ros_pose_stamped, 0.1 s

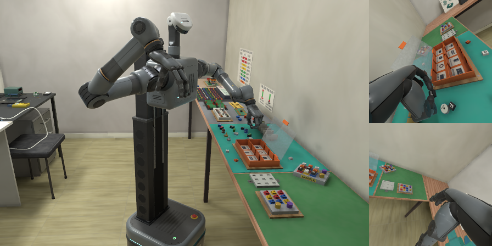R 352 -459 434, 0 0 -100, 100 0 0, 96, tips 17 -13 122, 29 106 123, 6 107 125, -18 107 121. L 429 275 86, 1 0 -100, -87 49 -1, 4, tips 17 -31 108, 25 -58 109, 6 -45 65, -13 -42 57. Base. Camera 873 -1217 644, -49 80 -34, 85 53 2
right_pose: {position: {x: 0.3520, y: -0.4588, z: 0.4343}, orientation: {x: 0.707, y: 0.707, z: 0.000, w: 0.000}}
right_gripper: {position: 0.0960}
right_thumb: {thumb_x: 0.0168, thumb_y: -0.0127, thumb_z: 0.1219}
right_index: {index_x: 0.0291, index_y: 0.1060, index_z: 0.1235}
right_middle: {middle_x: 0.0056, middle_y: 0.1070, middle_z: 0.1246}
right_ring: {ring_x: -0.0180, ring_y: 0.1068, ring_z: 0.1211}
left_pose: {position: {x: 0.4294, y: 0.2747, z: 0.0864}, orientation: {x: -0.507, y: 0.862, z: -0.003, w: 0.007}}
left_gripper: {position: 0.0042}
left_thumb: {thumb_x: 0.0173, thumb_y: -0.0307, thumb_z: 0.1080}
left_index: {index_x: 0.0249, index_y: -0.0580, index_z: 0.1092}
left_middle: {middle_x: 0.0056, middle_y: -0.0448, middle_z: 0.0647}
left_ring: {ring_x: -0.0135, ring_y: -0.0423, ring_z: 0.0575}
base: {forward: 0.0000, left: 0.0000, turn_left: 0.000}

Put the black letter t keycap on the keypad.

right_pose: {position: {x: 0.3523, y: -0.4588, z: 0.4341}, orientation: {x: 0.707, y: 0.707, z: 0.000, w: 0.000}}
left_pose: {position: {x: 0.4594, y: 0.2324, z: 0.0893}, orientation: {x: -0.419, y: 0.908, z: -0.007, w: 0.003}}
left_gripper: {position: 0.0004}
left_thumb: {thumb_x: 0.0176, thumb_y: -0.0351, thumb_z: 0.1055}
left_index: {index_x: 0.0249, index_y: -0.0537, index_z: 0.1070}
left_middle: {middle_x: 0.0056, middle_y: -0.0448, middle_z: 0.0646}
left_ring: {ring_x: -0.0134, ring_y: -0.0423, ring_z: 0.0574}
base: {forward: 0.0003, left: 0.0000, turn_left: 0.000}
